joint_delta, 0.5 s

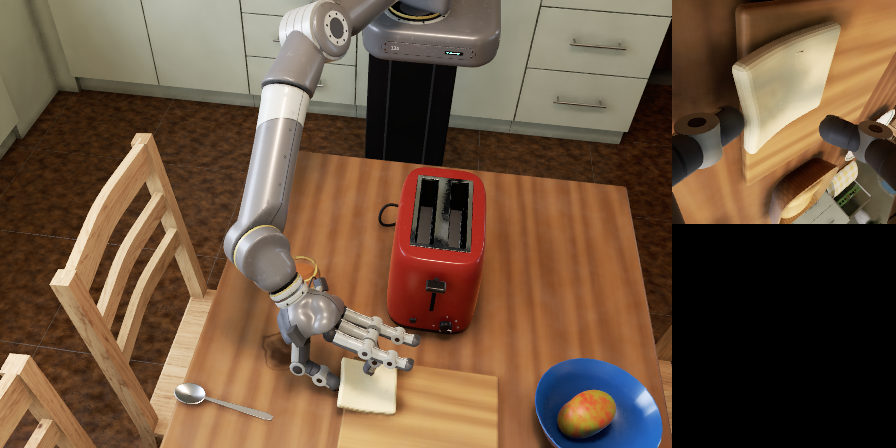R joints 27 82 31 46 -2 61 -136, 847 -21 824, 28 61 -74, -7 78 62, 54, tips 0 -42 167, 30 119 162, 0 36 164, -30 119 162. Torso joints 797. Camera 1473 51 1849, -68 -11 -72, -16 99 0

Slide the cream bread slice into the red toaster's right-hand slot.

R495512506489504502498495t500504492i500505495m500499496r500505495
